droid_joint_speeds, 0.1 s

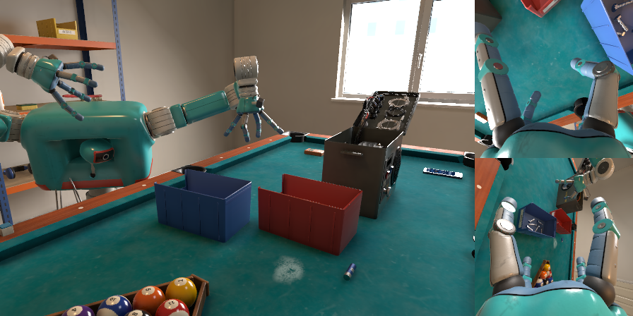R joints 103 24 -33 71 -66 74 -137, 448 116 375, -19 87 -45, 88 36 31, 126, tips 0 -73 123, 72 0 123, 0 72 123, -72 0 123. L joints 108 114 -79 99 -76 105 -27, 362 570 223, 9 10 -99, 81 -59 2, 70, tips 0 41 122, 96 0 109, 0 -42 122, -96 0 109. Torso joints 256. Camera 1338 349 433, -95 17 -27, 17 99 0

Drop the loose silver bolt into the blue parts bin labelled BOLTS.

done
